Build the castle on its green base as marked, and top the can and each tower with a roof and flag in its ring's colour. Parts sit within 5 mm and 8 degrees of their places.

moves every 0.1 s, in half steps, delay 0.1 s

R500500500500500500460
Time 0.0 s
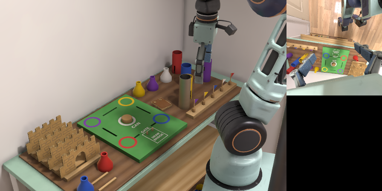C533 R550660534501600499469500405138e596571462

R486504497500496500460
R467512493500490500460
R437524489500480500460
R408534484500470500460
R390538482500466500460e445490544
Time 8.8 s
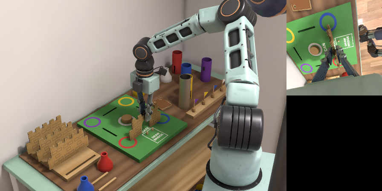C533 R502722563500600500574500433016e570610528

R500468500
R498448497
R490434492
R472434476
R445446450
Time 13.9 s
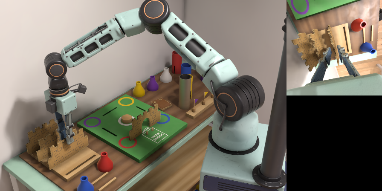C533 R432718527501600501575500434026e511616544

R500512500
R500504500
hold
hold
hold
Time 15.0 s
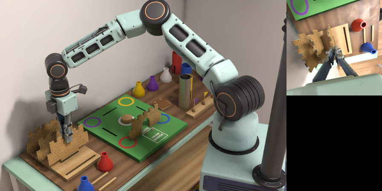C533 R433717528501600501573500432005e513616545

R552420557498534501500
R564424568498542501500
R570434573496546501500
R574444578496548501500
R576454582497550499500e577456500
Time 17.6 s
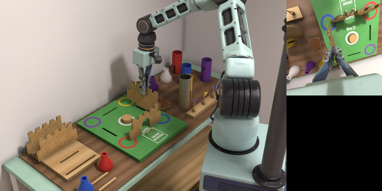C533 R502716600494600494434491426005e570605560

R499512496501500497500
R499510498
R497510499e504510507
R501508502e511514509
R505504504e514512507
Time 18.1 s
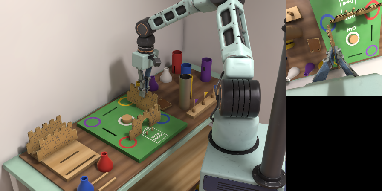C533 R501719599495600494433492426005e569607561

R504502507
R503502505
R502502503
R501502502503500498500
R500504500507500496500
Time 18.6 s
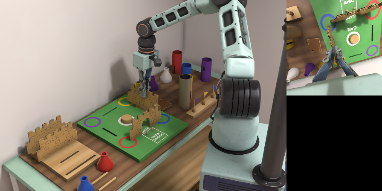C533 R502720600495600493433492426005e571609563

R498506497508500494500
R497506495509500492500
R497506495507500493500
R497508495506500494500
R498506497
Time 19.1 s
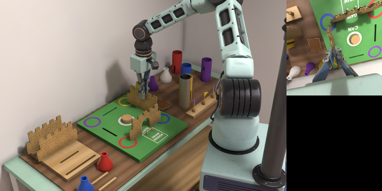C533 R501721599499600499433498426005e567607561

R499506498
R499504498
hold
hold
hold
R500500500500500500510
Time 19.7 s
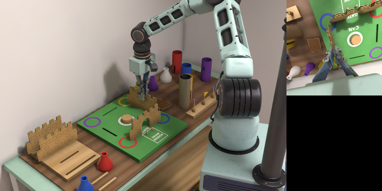C533 R501722598501600500433501426005e565606561

hold
hold
R500500500
R500500500500500500510
R500486500
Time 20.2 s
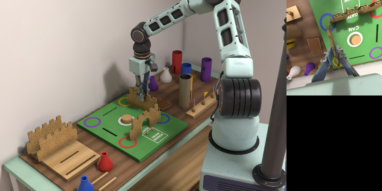C533 R501722598501600500433501426016e565606561

R500464500499500503500
R504436492
R514412481
R524402465500510500500
R537402447499524498500
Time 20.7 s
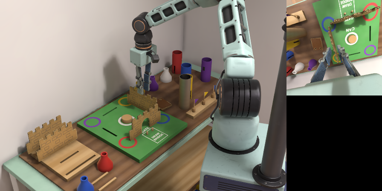C533 R502709596500600500433500426026e569599556

R544408430497530499500
R545414420497532499500e527416396
R542418412497534499500e517418381
R536420406497534499500
R525438418499528498500
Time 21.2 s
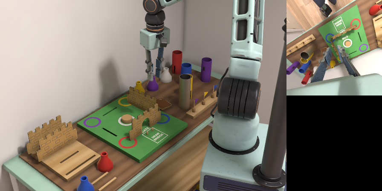C533 R513684577499600501416500446026e578577530

R511460440499520498500
R500474457497514499500
R499476462496512501500
R501474461497512499500
R496476457499514498500e484488443
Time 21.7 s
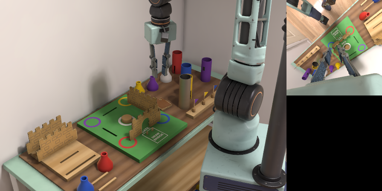C533 R516672561500600501407500463026e574566505

R483476446499516498500e514496474
R473474441498518501500e537502497
R465474437498520501500e529502500
R439478433497524499500e484498487
R411482432497530499500e436492468
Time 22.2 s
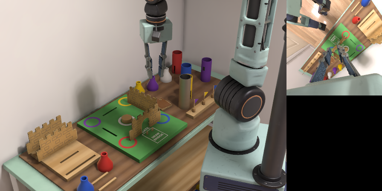C533 R511665547500600501402500478026e577565498

R389490444498532501500
R381498462500532500500
R375506482500534500500
R374512498499534503500
R374518509499532503500
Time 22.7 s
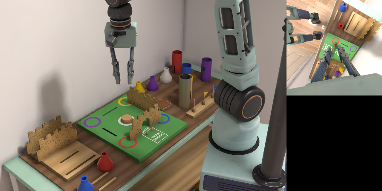C533 R481663533501600500400501508026e546566481

R375520518499532503500
R377526524499532503500
R379530528499532503500
R381536531502534503500
R382544533502534503500
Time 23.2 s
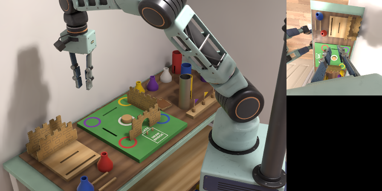C533 R451669537501600499406502535026e510584478

R388554534501534504500
R395564534501532504500
R407578530501526504500
R418592525501518502500
R438602522501510502500
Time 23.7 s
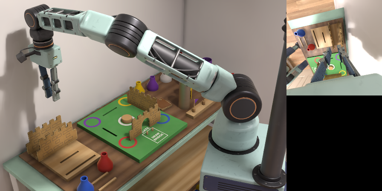C533 R421683544501600500421501562026e488611492

R458604516
R478582510
R490556507
R498528504
hold
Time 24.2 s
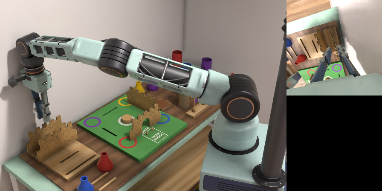C533 R409708547501600500426501567026e482630501

R501498502501500502500
hold
hold
R497512502
R494528502499500498500
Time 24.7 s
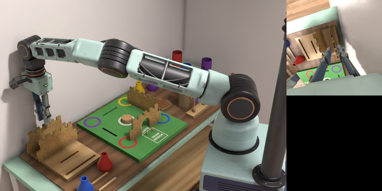C533 R409711548500600500426500567026e482629500

R497542502
R498548501e494528499
R500538500e494524492
R500526500500500500481e498514494
R500512500
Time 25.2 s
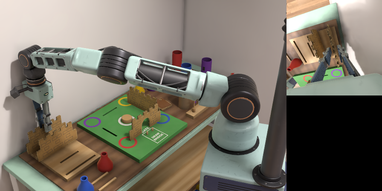C533 R408721548501600500426501567026e480636501

hold
hold
hold
hold
R500498500
R500486500500500500497
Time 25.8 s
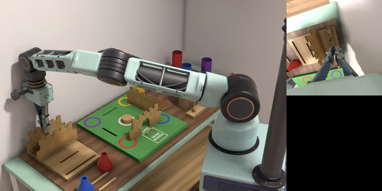C533 R408722548501600500426501567005e480637501

R501470502
R512450511501500502500
R530440523
R559442545501500502500
R583452567504500502500
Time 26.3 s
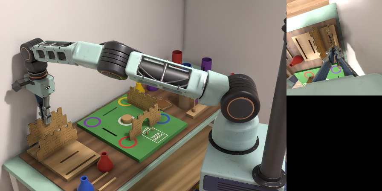C533 R411712550500600500426500567005e482629500

R595462578
R598472579504500502500
R600480582504500502500e527452516
R599482581504500502500e526462521
R599488581504500502500e527466530
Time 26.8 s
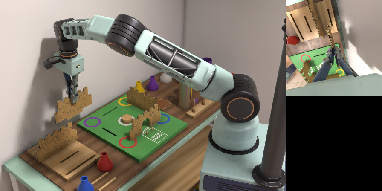C533 R433703569497600502426496567005e490611501

R600494582e527472537
R596504580503500501500e525482541
R584518569504500502500e519492540
R560542547
R531562525
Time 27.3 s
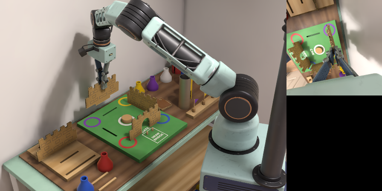C533 R462703592494600505426492566005e497604511

R511566509
R501552502
R500528500
hold
R500500500
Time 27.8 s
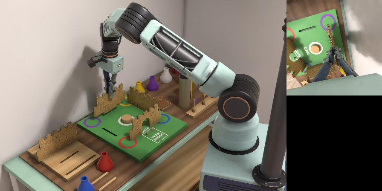C533 R466717595494600505426492566005e495610516

hold
hold
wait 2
R497502499
R496506501
R497510499
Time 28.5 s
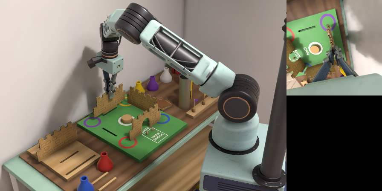C533 R466717595494600506426492566005e495610516

R500510500
R503506498
R504502495
R504502495
R502502496
